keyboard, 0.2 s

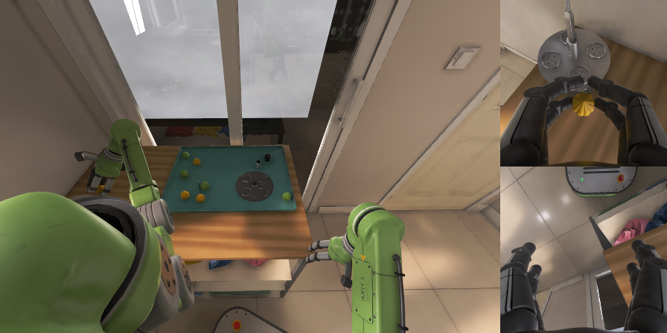R 253 604 174, 0 100 0, -91 0 42, 126, tips 18 -74 147, 18 74 147, -18 74 147, -18 -74 147. L -547 526 401, -62 71 -33, -48 0 88, 4, tips 18 12 143, 18 -8 142, -18 -22 146, -18 23 146. Base. Head 25 46. Camera 664, 0 72 70, 100 0 0

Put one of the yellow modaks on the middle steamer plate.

L> a33 r3 s22 x1
